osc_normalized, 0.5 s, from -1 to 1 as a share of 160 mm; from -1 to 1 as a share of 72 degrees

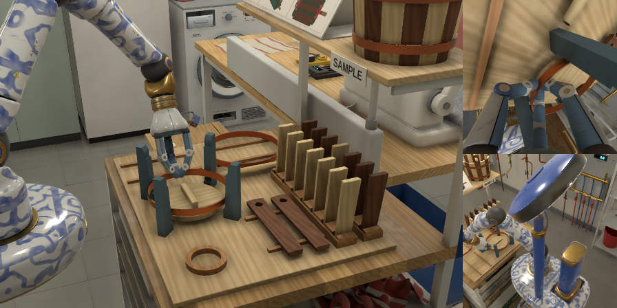R 457 95 950, 1 -48 -88, 0 -88 48, 0, tips 0 -11 145, 4 2 146, -5 2 145. Base. Camera 171 -1031 1565, 31 84 -44, 93 -36 -2

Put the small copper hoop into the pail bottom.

[0.001, 0.000, -0.091, 0.000, 0.000, 0.000, 0.43, 0.000, 0.000, 0.000, 0.000, 0.000, 0.000, 0.000, 0.000, 0.000, 0.000, 0.000, 0.000]
